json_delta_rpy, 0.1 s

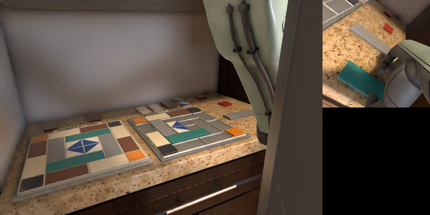R 387 -523 26, 0 1 -100, 100 0 0, 31, tips 21 21 131, 21 91 132, 8 52 90, -14 48 79. Base. Camera -129 171 341, 88 -36 -32, -39 -92 -3

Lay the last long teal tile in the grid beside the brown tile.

{"arm": {"position": {"x": -0.4, "y": -0.2, "z": -5.8}}}
